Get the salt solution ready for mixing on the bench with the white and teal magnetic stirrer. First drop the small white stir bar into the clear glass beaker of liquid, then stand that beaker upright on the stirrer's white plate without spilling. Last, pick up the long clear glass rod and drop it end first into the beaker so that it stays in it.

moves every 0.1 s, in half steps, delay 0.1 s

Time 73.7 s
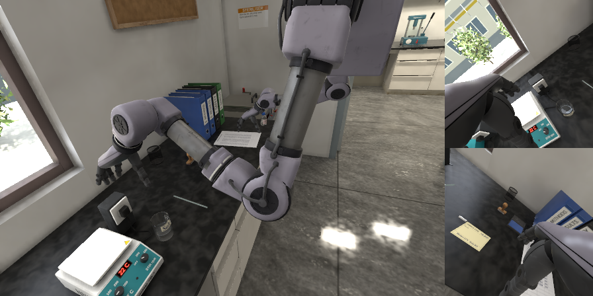C531 R523645534500600500408500540096t515488623i526605624m505606625r484606622l460602603e613579484 L426593373500600500592500460096t515512623i526395624m505394625r484394622l460398603e516581336

hold
Lm500502500
Lm500519499r501511501l500502501
Lm500544485r504542494l505524507
Li500501500m500555462r505563467l511553495
Lm500542456r503551447l512561467
Lm500518469r501523457l507539453
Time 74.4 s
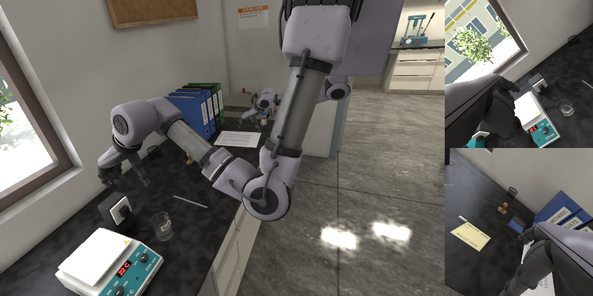C531 R523645534500600500408500540096t515488623i526605624m505606625r484606622l460602603e613579484 L426593373500600500592500460073t515512623i526396625m505452591r489457591l471452598e516581336

Li500499500r500504479l502511465
Lm500501494r500501493l499498485
Lm500500495r500500495l500499494
B501498497
B502493488
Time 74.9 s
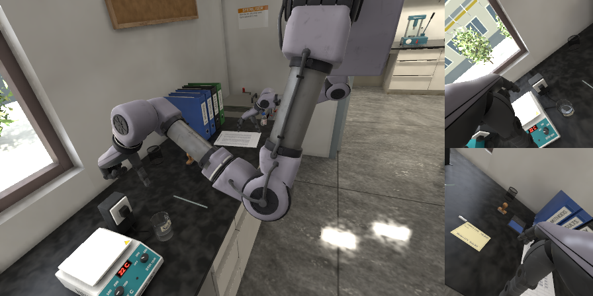C531 R523645534500600500408500540096t515488623i526605624m505606625r484606622l460602603e613579484 L426593373500600500592500460072t515512623i526395625m505456575r489460567l473463560e515581336

B505486475
B507478461
B509471450
B510465440
B512461433
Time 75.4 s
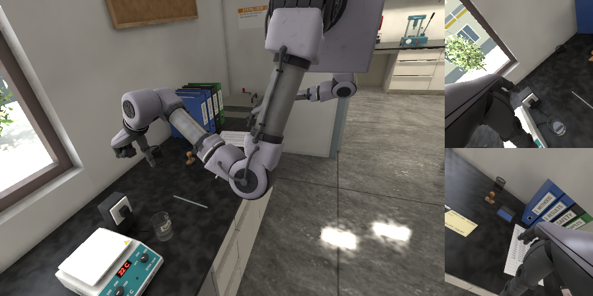C531 R544645552500600500415500553096t515488623i526605624m505606625r484606622l460602603e626579490 L425593407500600500585500447072t515512623i526395625m505456574r489460566l473463560e508581357

B513457425
B513454420
B513453419
B513455421
B513455422
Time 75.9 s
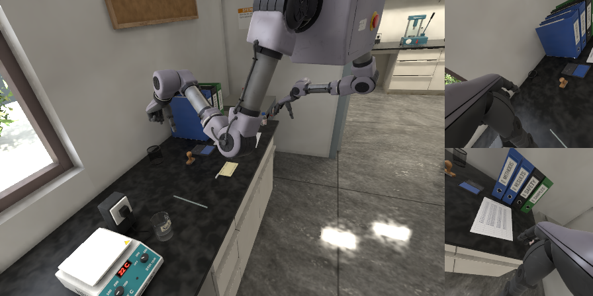C531 R591645578500600500433500574096t515488623i526605624m505606625r484606622l460602603e653579495 L436593471500600500567500426072t515512623i526395625m505456574r489460566l473463560e502581401

B512458426
B511462434
B509467442
B508473453
B506480464
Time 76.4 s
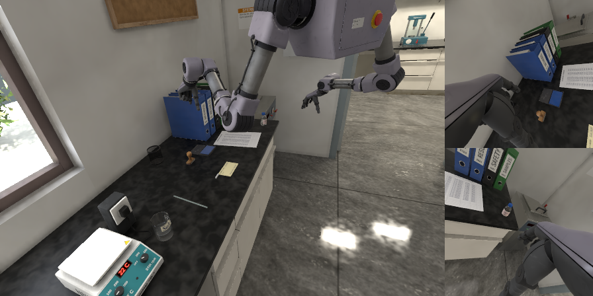C531 R634645588500600500451500587096t515488623i526605624m505606625r484606622l460602603e675579494 L458593520500600500549500413072t515512623i526395625m505456574r489460566l473463560e507581436

B504488478
hold
hold
hold
hold
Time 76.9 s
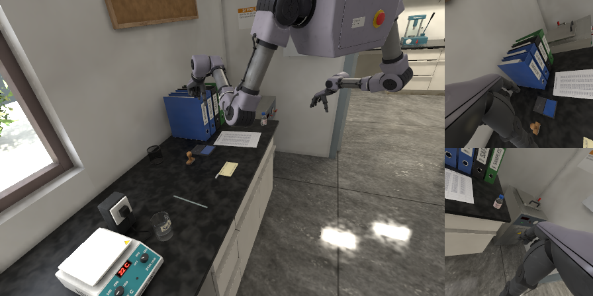C531 R640645589500600500455500589096t515488623i526605624m505606625r484606622l460602603e678579493 L463593527500600500545500411072t515512623i526395625m505456574r489460566l473463560e508581441

hold
hold
hold
L502518492500494500500t500497501i500503501
L504538484500486500500t500493501i499507501
L508562473500478500500t500490501i499510501
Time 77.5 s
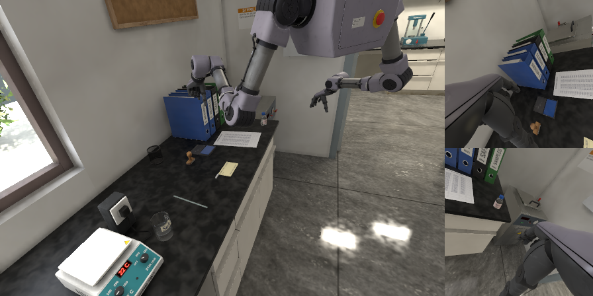C531 R640645589500600500455500589096t515488623i526605624m505606625r484606622l460602603e678579493 L463595526500600500548500412070t515511623i526396625m505456574r489460566l473463560e511582439

L507576465500474500500t500489500i499510500
L508588461500470500500t500490499i499510498
L508596456500466500500t500490493i499510493
L510596457500466500500t500490489i499510489
L510596457499466502500t500490485i499509486
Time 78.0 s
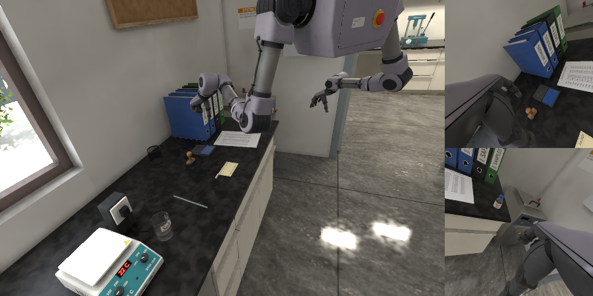C531 R641645589500600500455500589096t515488623i526605624m505606625r484606622l460602603e678579493 L465619515501600500571499430040t515491619i524417619m505456574r489460566l473463560e525585430

L510594457499466502500t500490490i499509491
L510598457499466502500t500490495i499509495
L510596457502468501500t500489499i499510499
L510596457502468501500t500496499i500503499
L510596457500466500500t501489497i499509496m500500498r500500498l500499498
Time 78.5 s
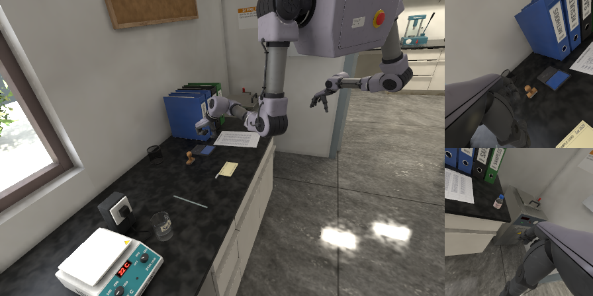C531 R641645589500600500455500589096t515488623i526605624m505606625r484606622l460602603e678579493 L467641505500600500587500451019t515477609i523430610m505456574r489460566l473463560e536586426

L510596457499466502500t500501500i500502500m500501500r500500499l500499500
L510596457499466502500t500500501i500503501m500500501
L510592457500468500500t499502501i500499502m500500501r500500501l500500501
L508584461500474500500t500496499i499506498m500500499r500499500
L508574464500482500500t502486494i499514493m500500497r500499498l500500498
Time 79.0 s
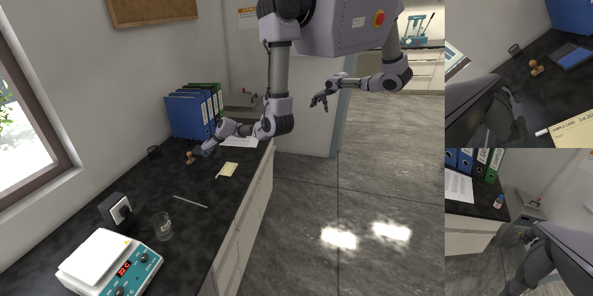C531 R641645589500600500455500589096t515488623i526605624m505606625r484606622l460602603e678579493 L470666494500600500598500478015t515475608i523434609m505457574r489460566l473462560e539587429

L507556470500490500500t501500500i500499500m500500501r500500501l500501500
L505538478t500503502m500500501r500501501
L500520488t499507503i501491504l500500501
hold
hold
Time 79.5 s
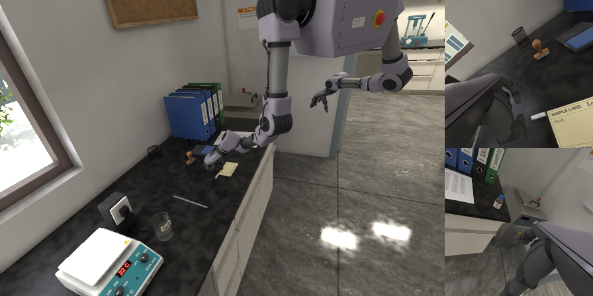C531 R641645589500600500455500589096t515488623i526605624m505606625r484606622l460602603e678579493 L471677488500600500599500485013t516473608i523434609m505457574r489460566l473463559e538587430

hold
L505518507
L508534514
L510544519
L507544517500502500500
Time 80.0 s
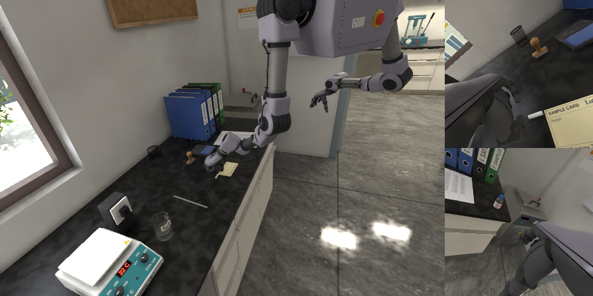C531 R641645589500600500455500589096t515488623i526605624m505606625r484606622l460602603e678579493 L472682490500600500599500484013t516473608i523434609m505457574r489460566l473462559e537587435

L504538509
L504530505
L502526501
L499522502
L500514500
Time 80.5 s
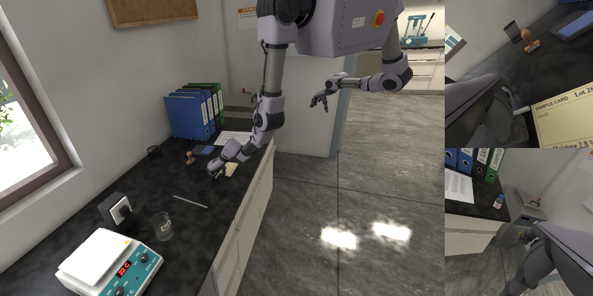C531 R641645589500600500455500589096t515488623i526605624m505606625r484606622l460602603e678579493 L473691492500600500599500484013t516473608i523434609m505457574r489460566l473462559e533587442

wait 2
Lt500498500i500501500
Lt500495500i500504500
hold
Li500504501
Li500504501
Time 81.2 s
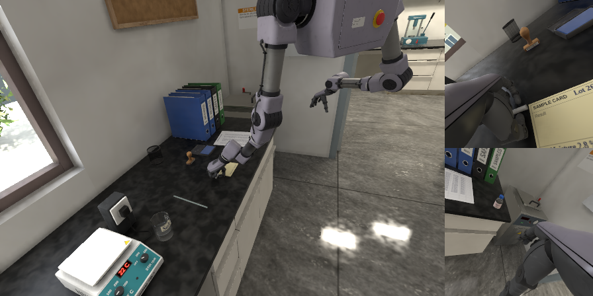C531 R641645589500600500455500589096t515488623i526605624m505606625r484606622l460602603e678579493 L473692492500600500599500484007t516469608i522437609m505457574r489460566l473462559e533587443

Lt500499501i500504501
Lt500498500i500505500
L501502498t500497500i500505500
Lt500496500i500505500
Li500505500
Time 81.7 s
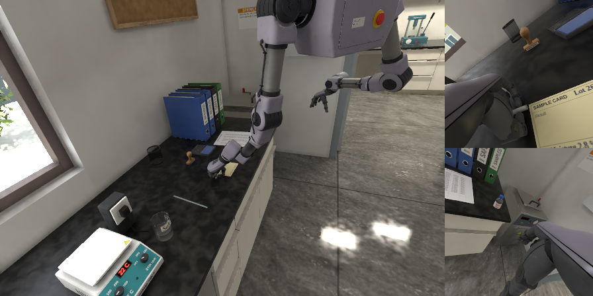C531 R641645589500600500455500589096t515488623i526605624m505606625r484606622l460602603e678579493 L473692492500600500599500484001t516466608i522444609m505457574r489460566l473462559e533587443

Lt499500500i500502500
Lt500499499i500501499
Lt501497498i500503498m500500497r500500497l500500497
L501494498
L500486500t501496499i500504499m500500497r500500497
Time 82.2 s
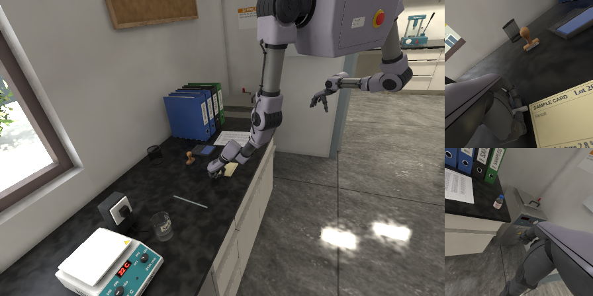C531 R641645589500600500455500589096t515488623i526605624m505606625r484606622l460602603e678579493 L473692492500600500599500484000t516465607i521446609m505457573r489460565l473462558e533587442

L500480500m500500497r500500497l500500498
L499478502t500496499i500504498m500500497r500500497l500500498
L500468500m500500497r500500497l500500498
L500454500m500500497r500499497l500500498
L502450501
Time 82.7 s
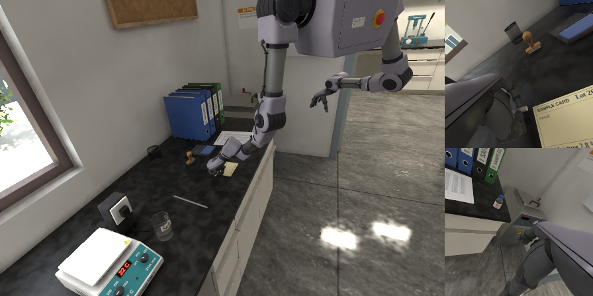C531 R641645589500600500455500589096t515488623i526605624m505606625r484606622l460602603e678579493 L473685492500600500599500484000t515465608i521447609m505457568r489460560l473462555e537587436

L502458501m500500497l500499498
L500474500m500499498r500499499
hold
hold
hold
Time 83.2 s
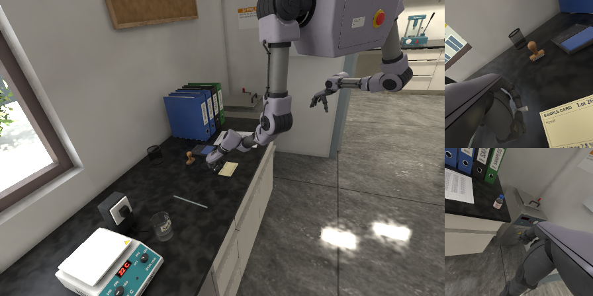C531 R641645589500600500455500589096t515488623i526605624m505606625r484606622l460602603e678579493 L473678492500600500599500484000t515465608i521447609m505456565r488459558l473461552e539587433

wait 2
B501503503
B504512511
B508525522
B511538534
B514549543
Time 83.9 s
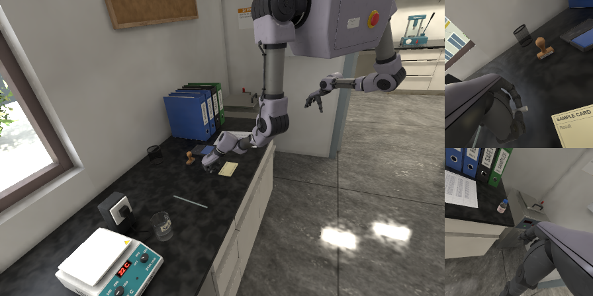C531 R624645590500600500450500586096t515488623i526605624m505606625r484606622l460602603e667579496 L462678484500600500599500489000t515465608i521447609m505456565r488459558l473461552e531587428

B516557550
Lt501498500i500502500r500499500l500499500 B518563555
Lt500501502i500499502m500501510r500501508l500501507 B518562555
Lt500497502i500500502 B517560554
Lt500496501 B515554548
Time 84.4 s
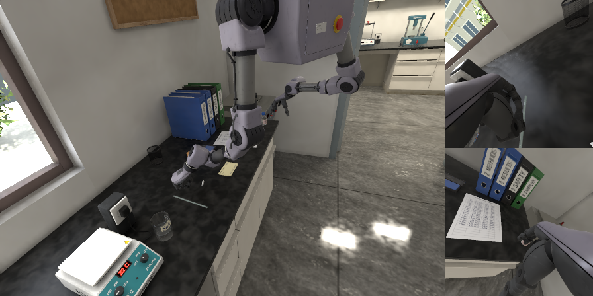C531 R562645584500600500433500574096t515488623i526605624m505606625r484606622l460602603e627579501 L425678447500600500599500510000t516461609i521449610m505457573r489460565l473462559e507587409

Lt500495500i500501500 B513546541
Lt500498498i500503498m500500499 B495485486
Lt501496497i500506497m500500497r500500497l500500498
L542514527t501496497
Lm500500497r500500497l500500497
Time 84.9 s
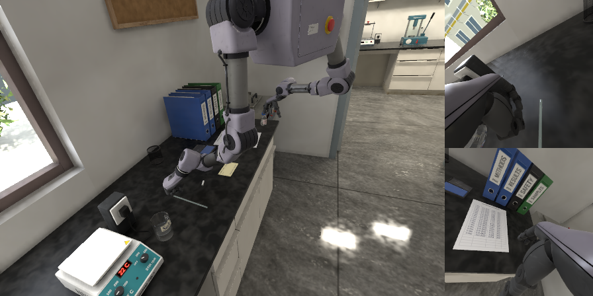C531 R568645586500600500434500575096t515488623i526606624m505606625r484606622l460602603e626578502 L430679450501600500600499509000t515460608i521451609m505457572r489460563l473462557e507587409

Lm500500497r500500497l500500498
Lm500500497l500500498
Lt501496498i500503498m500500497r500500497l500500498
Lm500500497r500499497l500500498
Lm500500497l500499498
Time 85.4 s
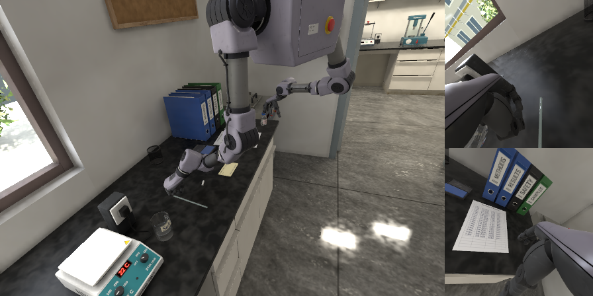C531 R564645584500600500434500575096t515488623i526606624m505606625r484606622l460602603e625579501 L426678448500600500600500509000t515460608i521450609m505457567r488459558l473462554e505587408

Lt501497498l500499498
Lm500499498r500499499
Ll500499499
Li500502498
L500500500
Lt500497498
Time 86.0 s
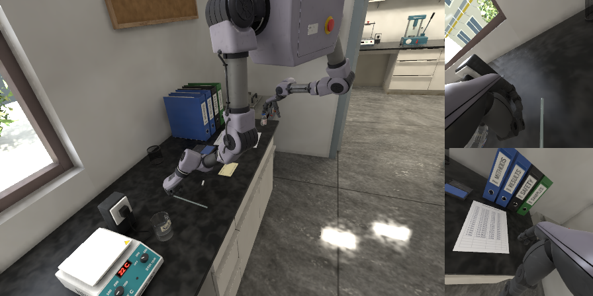C531 R564645584500600500434500575096t515488623i526606624m505606625r484606622l460602603e625579501 L426678448500600500600500509000t515460608i521450609m505456564r488458557l472461552e505587408

Lt500499499i500501499m500500501r500500501 B499498498
Lm500500502r500501502l500500501 B496488492
Ll500501502 B492474482
Lm500501502r500501502 B487459473
B483449465
B481444462
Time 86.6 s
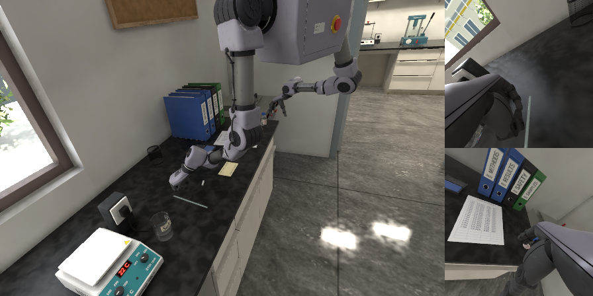C531 R583645589500600500438500578096t515488623i526606624m505606625r484606622l460602603e643579502 L438677460500600500600500504000t515460608i521450609m505456567r488459560l473461554e517587417

Lm500500501 B481446463
B483452467
B487462474
B493478485
hold
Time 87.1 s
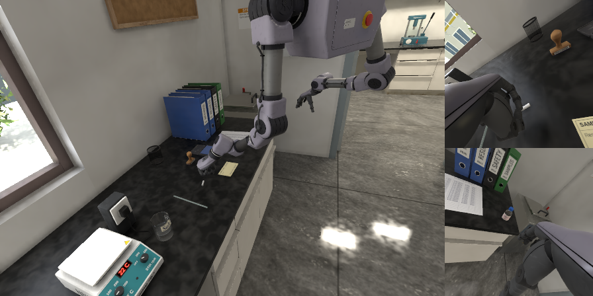C531 R624645594500600500447500585096t515488623i526606624m505606625r484606622l460602603e670579501 L466678483501600500600499492000t515460608i521450609m505456568r488459560l473461554e536587430

Ll500500501
hold
hold
hold
hold
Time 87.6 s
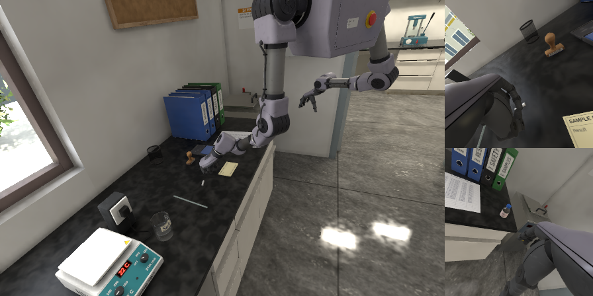C531 R625645594500600500448500585096t515488623i526606624m505606625r484606622l460602603e670579501 L465678483500600500600500492000t515460608i521450609m505456568r488459560l473461555e536587430

L490492493500494500500
L481484485500488500500t500501500i500498500m500500501r500500501
L469476477500484500500t500508501i501490501m500500504r500501504l500501502
L464476474500480500500t500513501i501485501m500500506r500501505l500501504
L461490472499480502500t500512502i501486501r500501505l500501504
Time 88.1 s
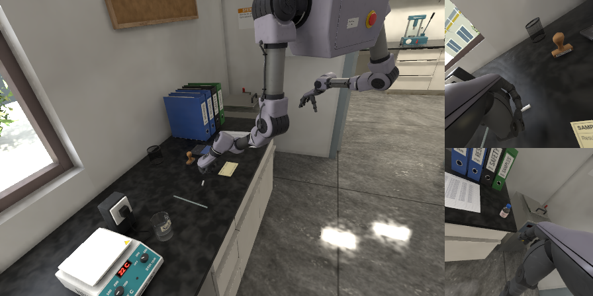C531 R625645594500600500448500585096t515488623i526606624m505606625r484606622l460602603e670579501 L461674480501600500600499500000t515464608i522444609m505457570r489460562l473462556e534587427

L462506473499482502500t501507500
L473520478500488500500
L486524488500494500500i500500499
L496516495i500501500
hold
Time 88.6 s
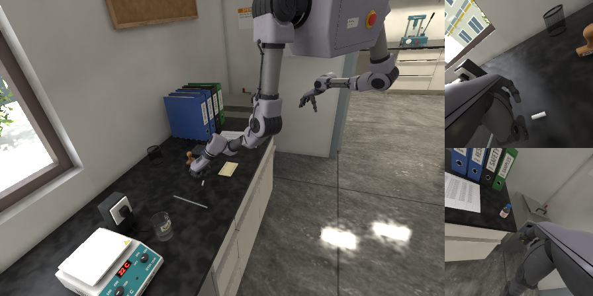C531 R625645594500600500448500585096t515488623i526606624m505606625r484606622l460602603e670579501 L454677475500600500599500512014t516474608i523434609m505456574r489460566l473463559e529586429

hold
hold
L501518507
L501536514
L503548520
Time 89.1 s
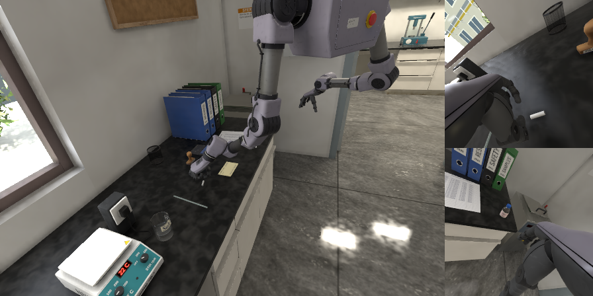C531 R625645593500600500448500585096t515488623i526606624m505606625r484606622l460602603e670579501 L454681476500600500599500512014t516474608i523434610m505456574r489460566l473463559e527587433

L502548517
L502540513
L501530507
L501526503
L500522500
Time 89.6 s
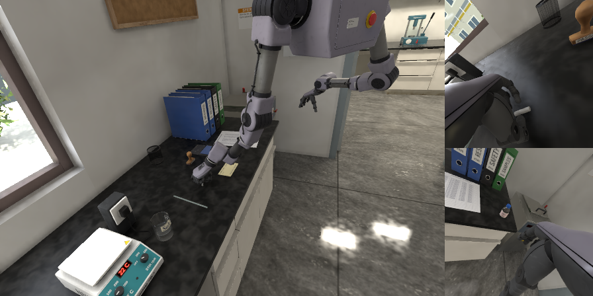C531 R625645594500600500448500585096t515488623i526606624m505606625r484606622l460602603e670579501 L454691479500600500599500512014t516474608i523434610m505456574r489460566l473463559e522586443

L500514500
Li500499500
Lt500499501
Li500498501
Lt500499501i500500501
Lt500496501i500504501
hold
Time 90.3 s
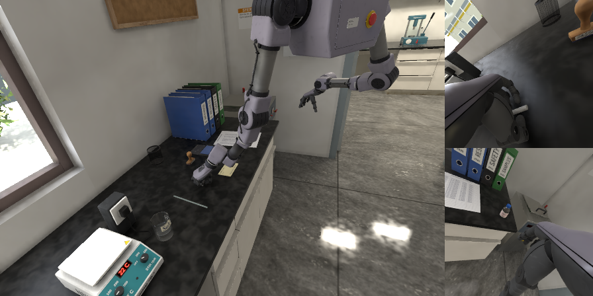C531 R625645593500600500448500585096t515488623i526606624m505606625r484606622l460602603e670579501 L454692479500600500599500512013t516474607i523435609m505456574r489460566l473463559e521586445

Lt500496501i500504501
Li500504501
Lt500498501i500504501
Lt500498501i500504501
Lt500497501i500504501
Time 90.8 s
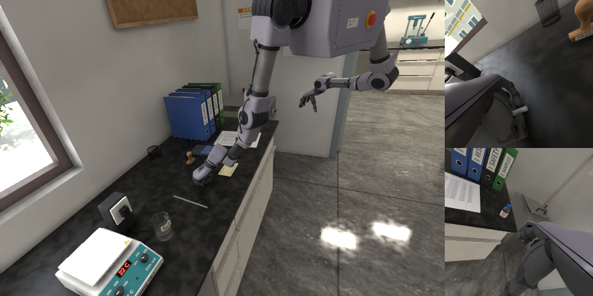C531 R625645594500600500448500585096t515488623i526606624m505606625r484606622l460602603e670579501 L454692479500600500599500512005t516469608i522442609m505456574r489460566l473463559e521586445

Lt500497500i500504500
Lt500496500i500505500
Li500504500
Lt500501501i500499501
Lt500499499i500501499m500500499r500500498l500500499
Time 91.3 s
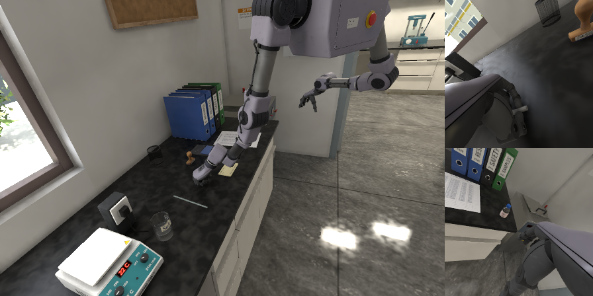C531 R625645594500600500448500585096t515488623i526606624m505606625r484606622l460602603e670579501 L454692479500600500599500512000t515466608i521447609m505456574r489460566l473463559e521586445

Lt501497499i500502498m500500497r500500497l500500497
L504502497i500503499
L504496497m500500497r500500497
L504490497t500497500m500500497r500500497l500500498
L501486498
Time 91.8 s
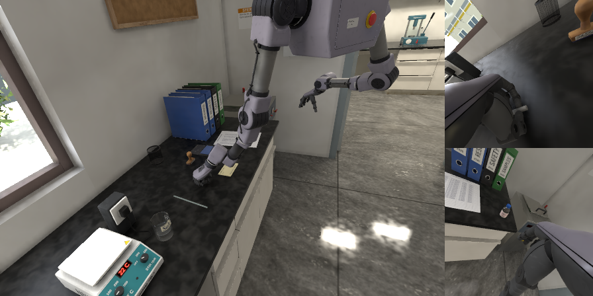C531 R625645594500600500448500585096t515488623i526606624m505606625r484606622l460602603e670579501 L454691479500600500599500512000t516465607i521447609m505456570r489460562l473463556e522586444

L500484500t500496499i500504498m500500497r500500497l500500498
L499480502
L500476500m500500497r500499498l500499498
L500466500
L500458500
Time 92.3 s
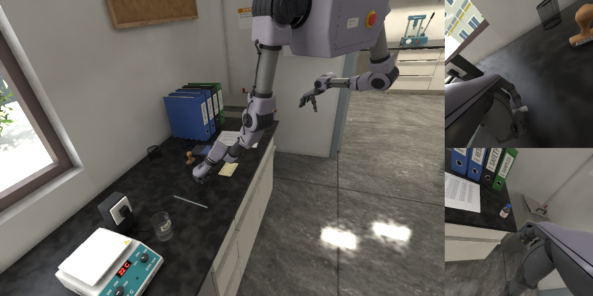C531 R625645594500600500448500585096t515488623i526606624m505606625r484606622l460602603e670579501 L454686479500600500599500512000t515465608i521447609m505456566r489460559l473462554e525587438

L500458500m500499498r500499499l500499499
L501466498
L501480498
L500492500
hold
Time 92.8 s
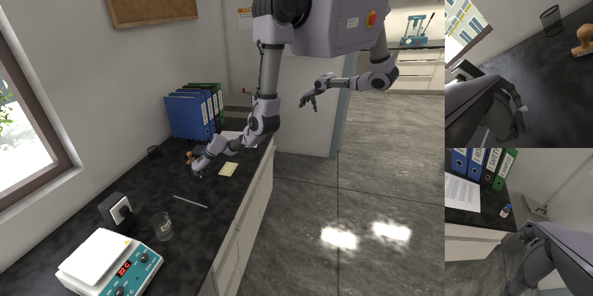C531 R625645594500600500448500585096t515488623i526606624m505606625r484606622l460602603e670579501 L455678479500600500599500512000t515465608i521447609m505455564r488458558l473461552e529587433

hold
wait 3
L497502501
hold
hold
hold
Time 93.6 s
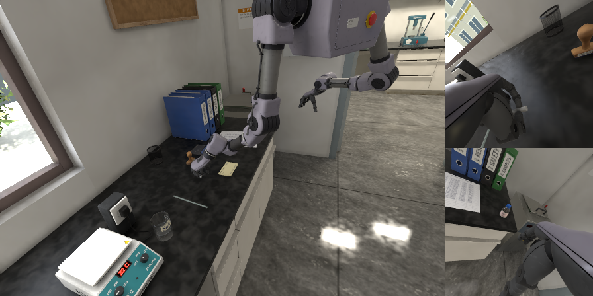C531 R625645594500600500448500585096t515488623i526606624m505606625r484606622l460602603e670579501 L454678479500600500599500512000t515465608i521447609m505455564r488458558l473461552e528587433

B500501500
B498507500
B495518500
B490530500
B486542500
B483552500
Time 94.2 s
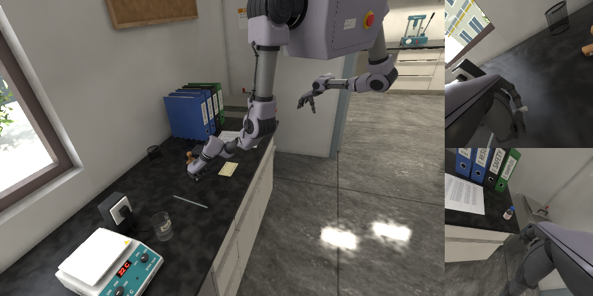C531 R617645585500600500448500585096t515488623i526606624m505606625r484606622l460602603e662579492 L447678471500600500599500512000t515465608i521447609m505455564r488458558l473461552e521587424

B481558500
B479563500
B479564500
B480562500
B481558500
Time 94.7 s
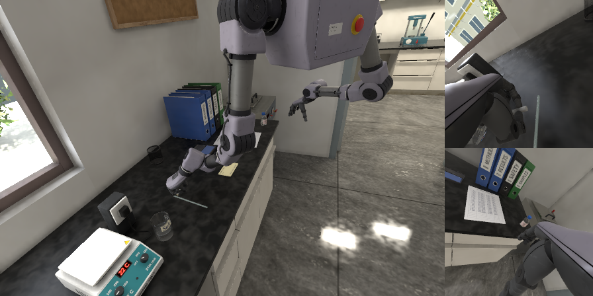C531 R596645559500600500448500585096t515488623i526606624m505606625r484606622l460602603e641579467 L425678445500600500599500512000t515465608i521447609m505455564r488458558l473461552e499587399

B483551500
B486541500
B490531500
B494518500
hold
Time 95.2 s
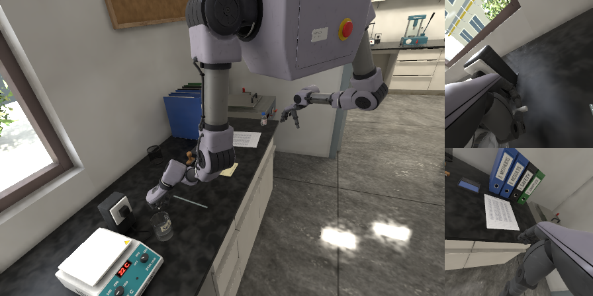C531 R582645543500600500448500585096t515488623i526606624m505606625r484606622l460602603e627579451 L411678428500600500599500512000t515465608i521447609m505455564r488458558l473461552e486587383

hold
L504500502
hold
hold
hold
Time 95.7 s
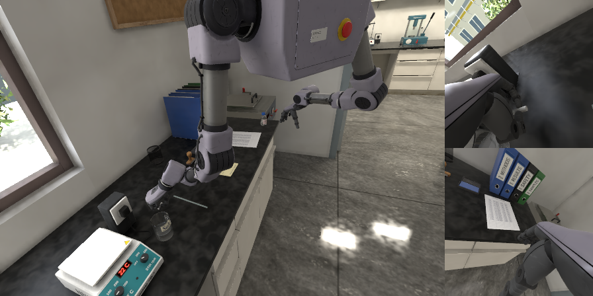C531 R582645544500600500448500585096t515488623i526606624m505606625r484606622l460602603e628579451 L412678429500600500599500512000t515465608i521447609m505455564r488458558l473461552e486587383

L503482490500504500500
L508460477500510500500
L512436461500516500500
L514424453500518500500
L517422439500522500500
